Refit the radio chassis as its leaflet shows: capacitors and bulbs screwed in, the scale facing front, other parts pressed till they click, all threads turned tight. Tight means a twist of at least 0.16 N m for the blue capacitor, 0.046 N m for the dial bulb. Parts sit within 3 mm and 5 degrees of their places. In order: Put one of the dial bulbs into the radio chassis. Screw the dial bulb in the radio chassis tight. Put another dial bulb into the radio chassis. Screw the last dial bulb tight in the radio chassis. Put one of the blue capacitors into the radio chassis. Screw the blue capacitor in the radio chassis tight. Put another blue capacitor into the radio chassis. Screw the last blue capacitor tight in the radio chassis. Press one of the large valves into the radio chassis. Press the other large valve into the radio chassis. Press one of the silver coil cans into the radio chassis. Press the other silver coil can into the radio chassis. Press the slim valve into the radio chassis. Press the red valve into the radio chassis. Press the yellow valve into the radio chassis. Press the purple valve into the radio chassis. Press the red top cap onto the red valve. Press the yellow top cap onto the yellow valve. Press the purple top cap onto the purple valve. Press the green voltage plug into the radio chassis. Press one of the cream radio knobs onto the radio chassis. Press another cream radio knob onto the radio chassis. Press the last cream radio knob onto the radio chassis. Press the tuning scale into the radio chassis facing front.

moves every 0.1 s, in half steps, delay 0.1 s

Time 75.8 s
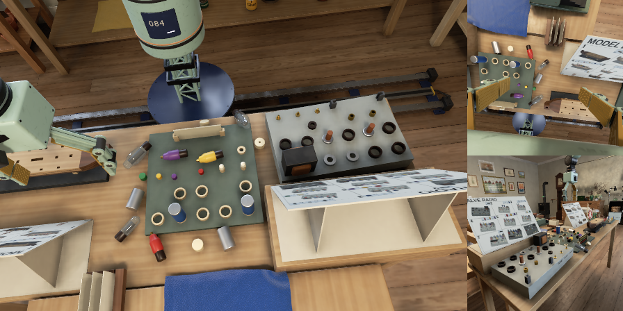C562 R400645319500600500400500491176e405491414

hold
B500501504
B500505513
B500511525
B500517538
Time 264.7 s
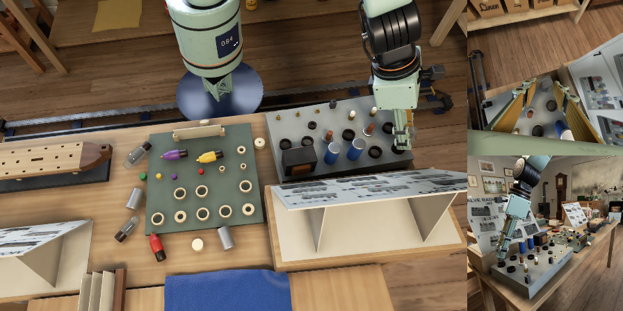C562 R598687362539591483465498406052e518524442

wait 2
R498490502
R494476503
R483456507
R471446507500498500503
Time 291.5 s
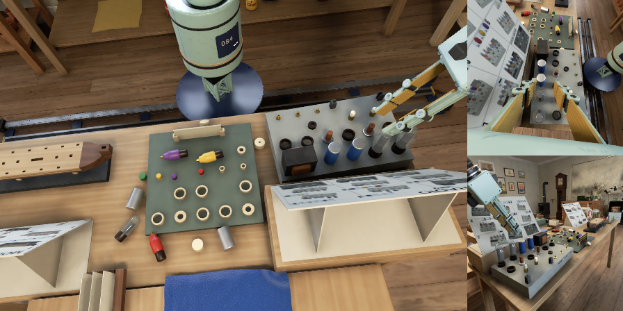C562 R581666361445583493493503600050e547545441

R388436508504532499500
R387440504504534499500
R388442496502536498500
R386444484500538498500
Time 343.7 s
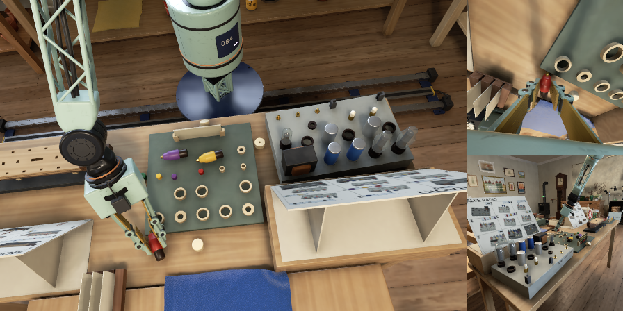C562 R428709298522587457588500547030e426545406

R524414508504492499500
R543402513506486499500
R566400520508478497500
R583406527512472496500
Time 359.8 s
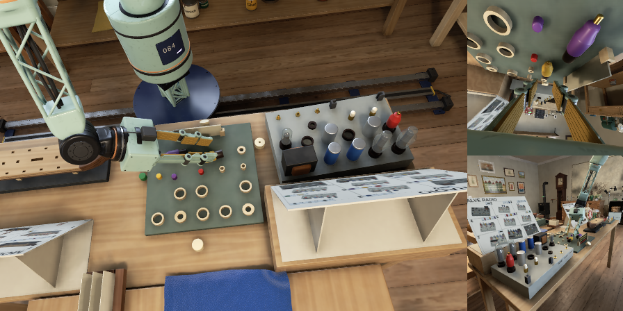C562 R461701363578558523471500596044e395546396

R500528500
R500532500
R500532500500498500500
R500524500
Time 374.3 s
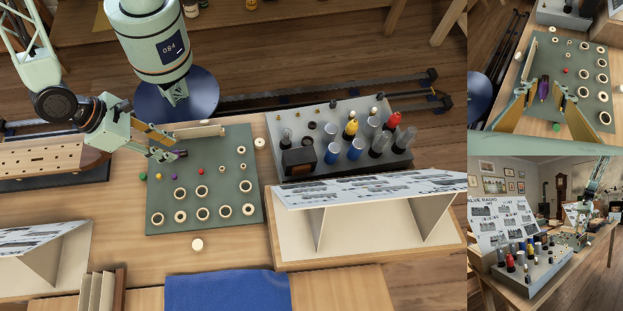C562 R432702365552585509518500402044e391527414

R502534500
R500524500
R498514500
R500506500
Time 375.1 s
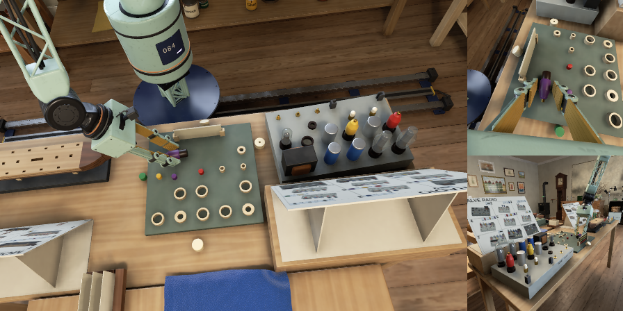C562 R432710365551585509518500402044e391532409

R500500500500500500460
R500500500500500500460
hold
hold
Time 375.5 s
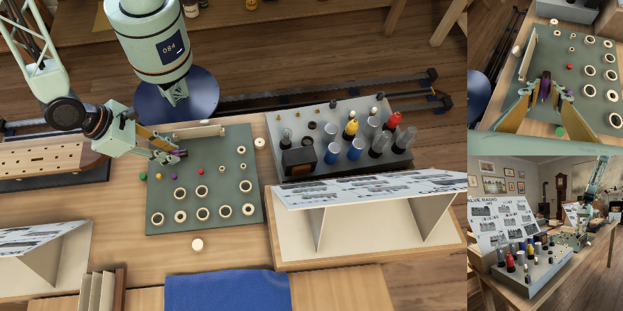C562 R433710365551585509518500402029e391532409

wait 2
R500490500
R502476500
R508454499503496504500
R518438497509488507500
R536428494516478514500
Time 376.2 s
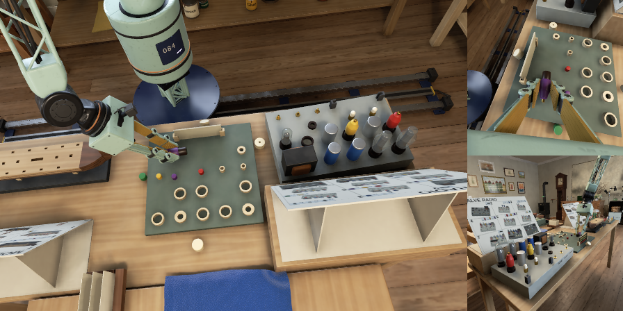C562 R433706365551585509518500402029e392528413

R549426492520472521500
R559430491521466529500
R565434492520464535500
R569440491516462540500
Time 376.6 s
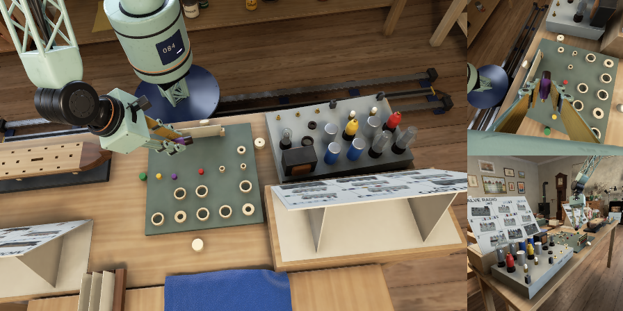C562 R443688364534590528535516408029e406524417

R568446493511462541500
R568450493504464540500
R568456495500464538500
R569460499494464539500
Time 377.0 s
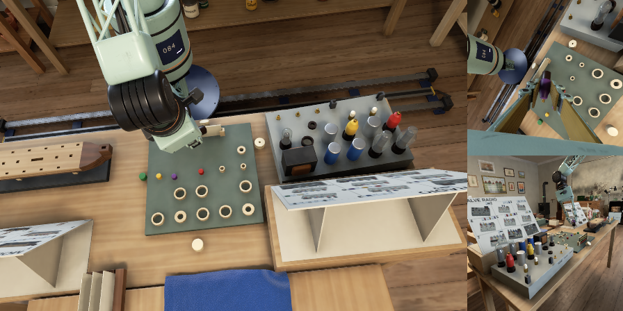C562 R457676362497592539551535421029e430528419

R571462499490464540500
R571462501484462539500
R573468501479462536500
R576468504473460533500
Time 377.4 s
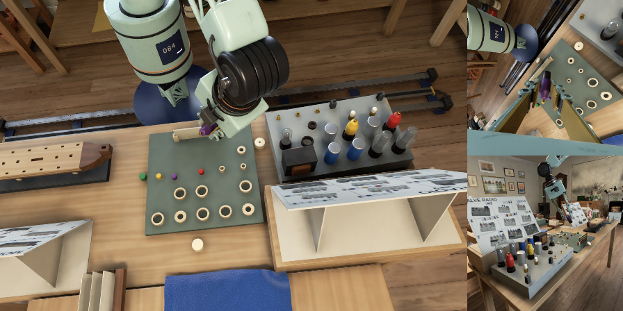C562 R472667361463589528559545433029e452531425

R578470504466458530500
R582472505461454524500
R586476509458450519500
R591480512455448511500
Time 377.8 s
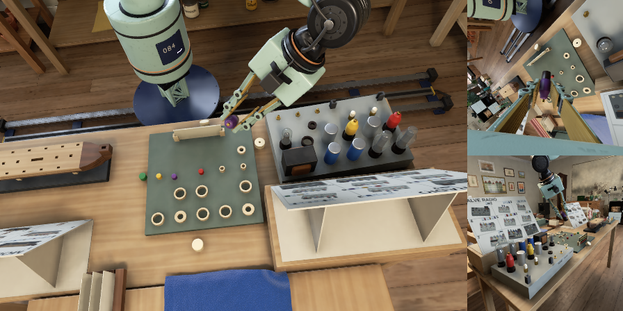C562 R488661362441581494568545442029e471529441

R591484514454444503500
R592494516457444495500
R584500519464448488500
R576508518471450484500
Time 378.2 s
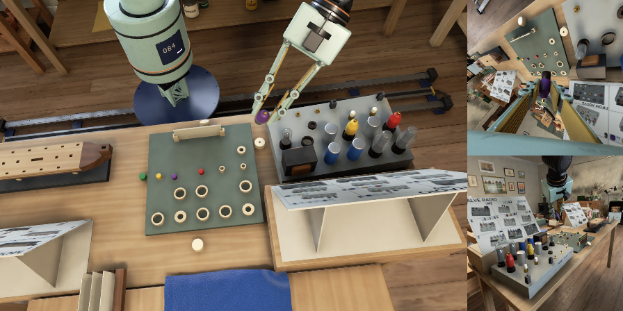C562 R508657364449567447585532459029e480522462

R568516518477454483500
R564524518483458480500
R558532519487460482500
R552540520489462482500
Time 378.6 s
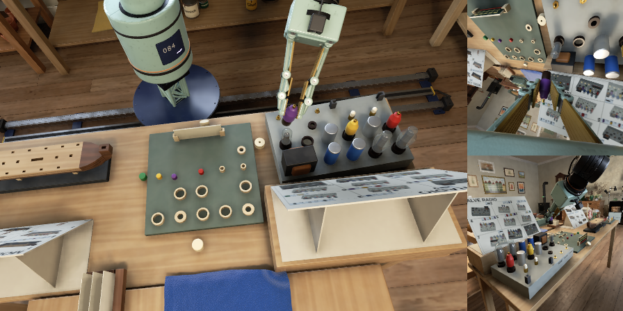C562 R523660368478558422597516484029e480518472

R543552517493466483500
R537562514496472485500
R528566512498476488500
R520566509499482492500
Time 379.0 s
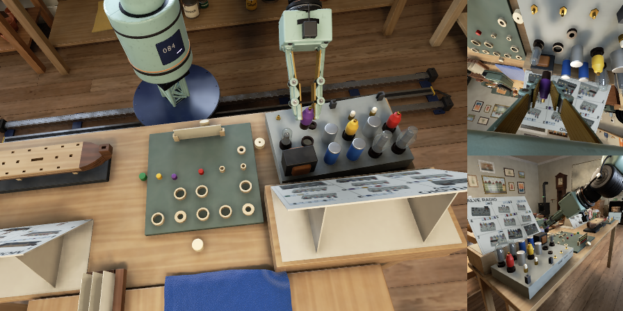C562 R533671371504553415600504507029e484521471

R511560506501490496500
R507554503502494498500
R502546500
R500532500
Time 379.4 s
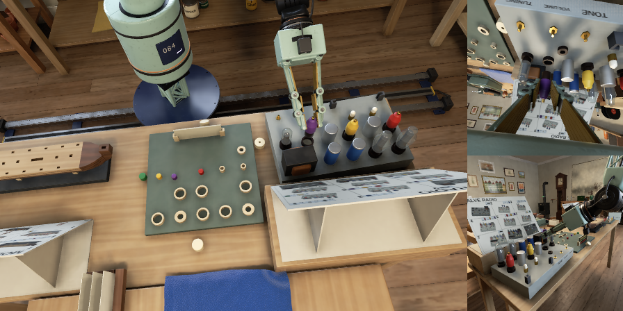C562 R536684373513552416599501516029e491529465

R500522500
hold
hold
hold
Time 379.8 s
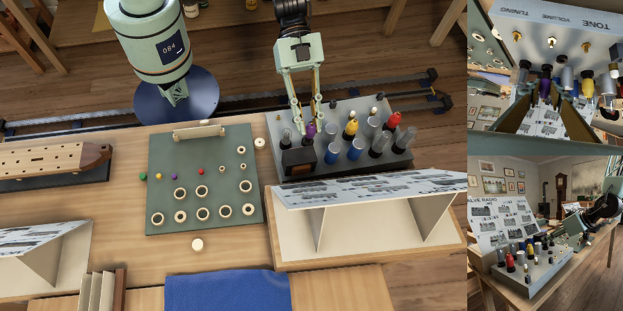C562 R536689373514552416599501516029e494532463

hold
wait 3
R500502500
R500506500
R500508498
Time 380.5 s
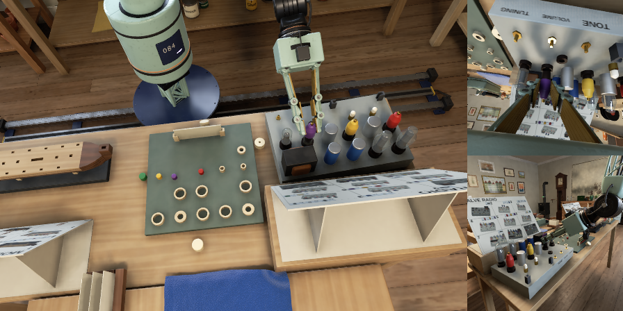C562 R536689373514552416599501516029e494532463

R500508498
R500510500
R500510502
R500510500
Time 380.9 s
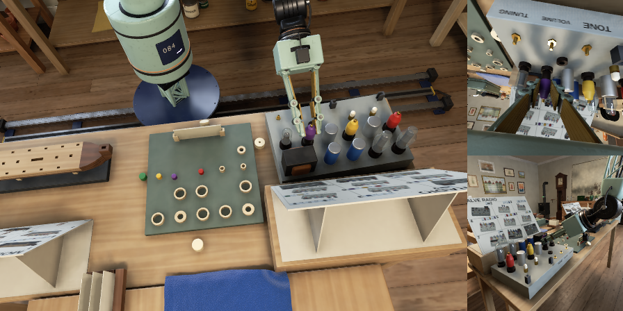C562 R536691372514552416599500516029e495534462

R498510500
R500508500
hold
hold
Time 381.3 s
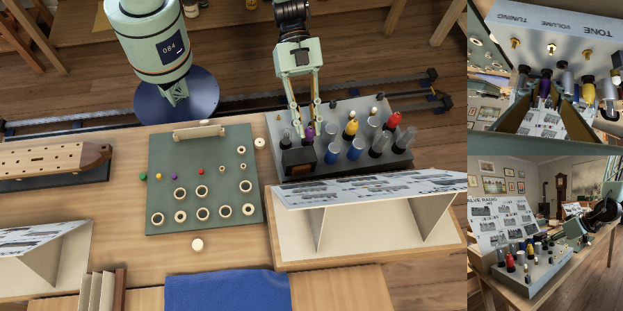C562 R536693372514552416599500516029e496535461

hold
hold
R500504500
R500510500
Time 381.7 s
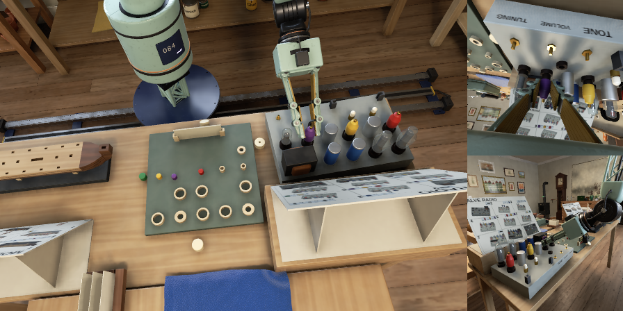C562 R536693372514552416599501516029e496535461

R500512500
R498516500
R500518500
R500520500
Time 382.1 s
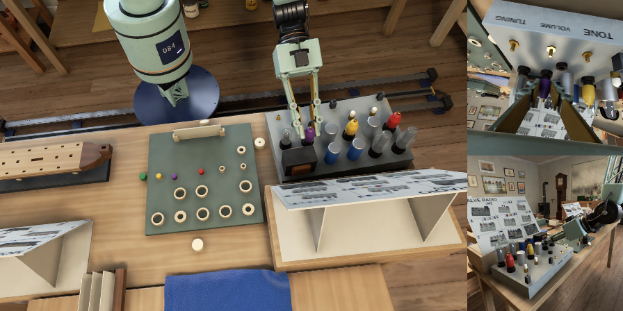C562 R536694372514551415599500516029e497537461

hold
hold
hold
R500512500
R500506500
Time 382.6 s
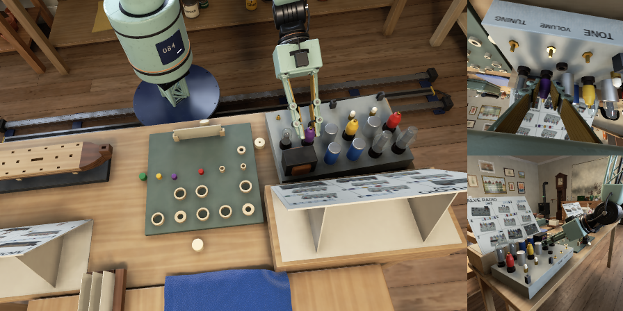C562 R536694372514551415599500516029e498537461

R500500500
R500498500
hold
R500496502
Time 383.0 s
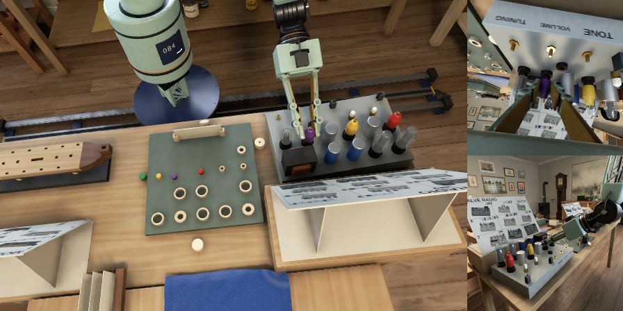C562 R536694372514552416599500516029e497536461

hold
hold
R500500500500500500500
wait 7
R500500500500500500511
hold
hold
hold
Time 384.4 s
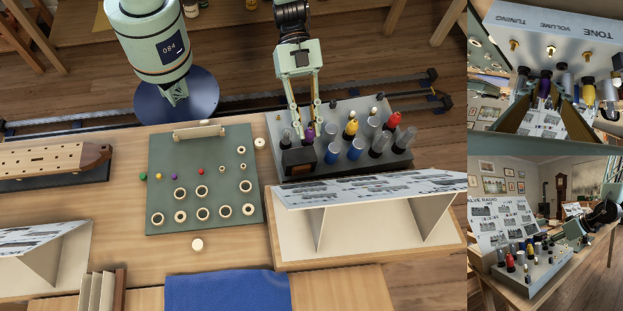C562 R536694372514552416599500516036e497536461

hold
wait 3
R497494509
R495486521
R494474537
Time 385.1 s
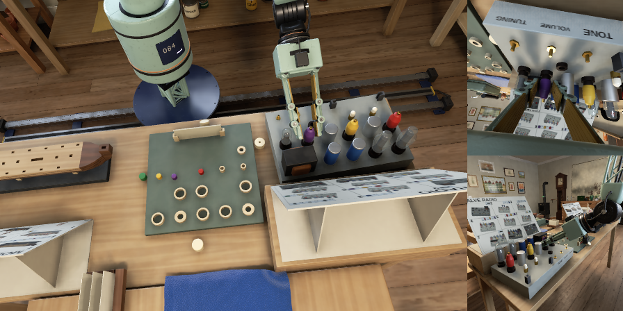C562 R536693373514552416599500516041e497536461

R489466548502500500488
R474456555504506497500
R458450553505516495500
R440454532508534489500
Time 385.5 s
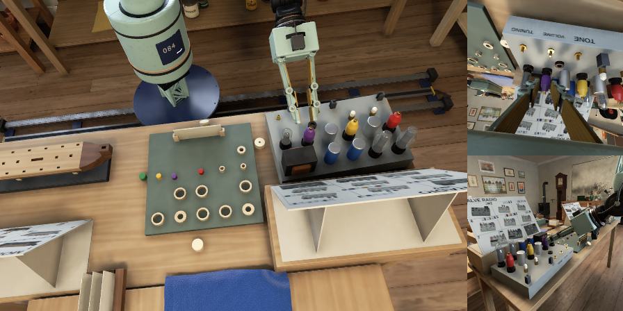C562 R533686383514553416599499515029e493528470

R428464507511550482500
R425478486515558479500
R425484475517562477500
R428492469516562473500
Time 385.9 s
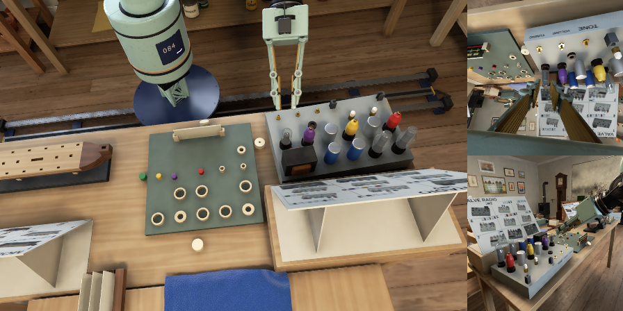C562 R518678386495558419598486484029e484519476

R432494466514562473500
R434500466514560473500
R438504465514560471500
R437504463513560470500
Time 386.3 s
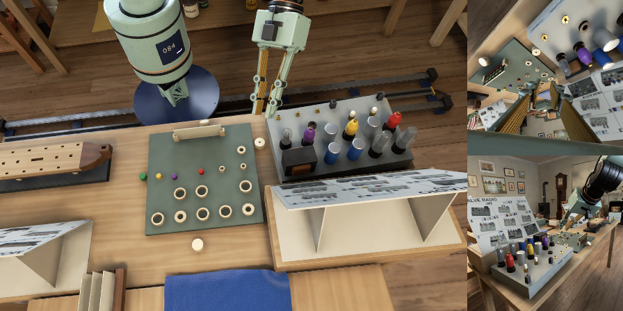C562 R503677379475570433576471442029e475515470

R439506463513558470500
R440508465513556470500
R442510465511556470500
R442512465511558468500
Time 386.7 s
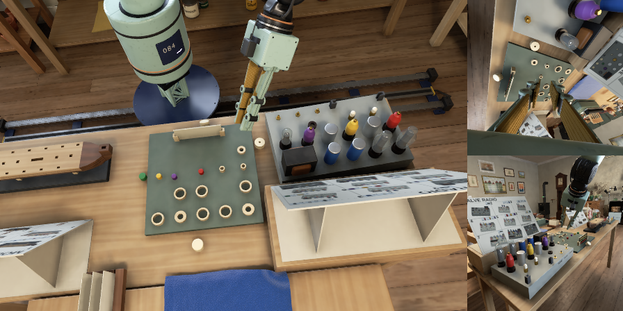C562 R490678372468583454535465413029e465514460

R442514465511558468500
R442516465511556468500
R442520465511556468500
R440524467509556468500
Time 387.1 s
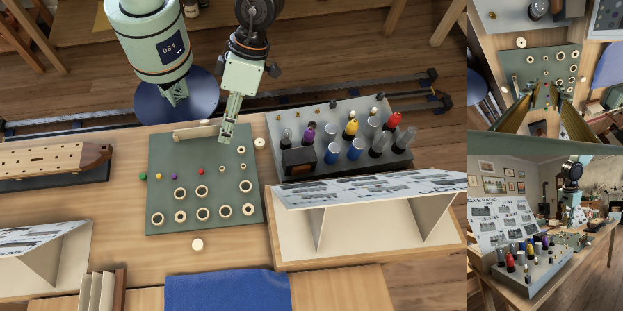C562 R477681364473593474486470406029e452514448

R442526467509556470500
R446532466510554472500
R448538468510552472500
R453544473508546476500
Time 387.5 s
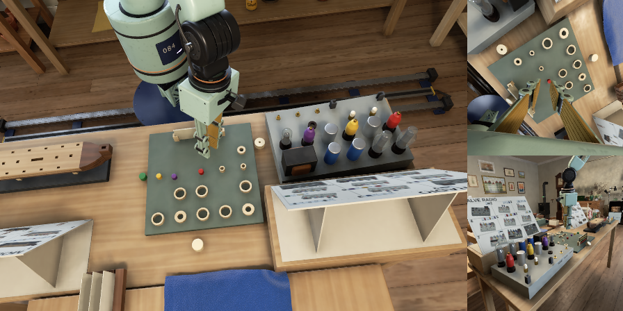C562 R466686357485598489447482417029e439517436

R462548478507538483500
R475550486507524491500
R485548492503514495500
R496536499502506498500
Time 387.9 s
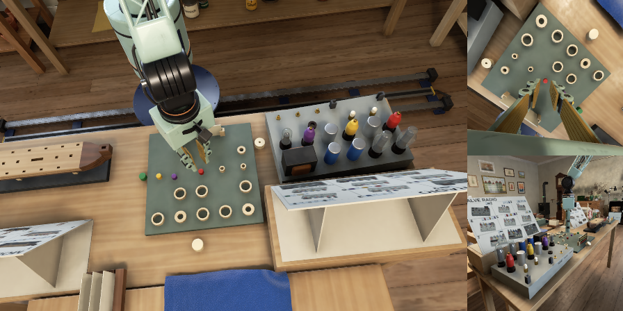C562 R457697351499600499420499440029e431523425

R498522500
R500510500
hold
hold
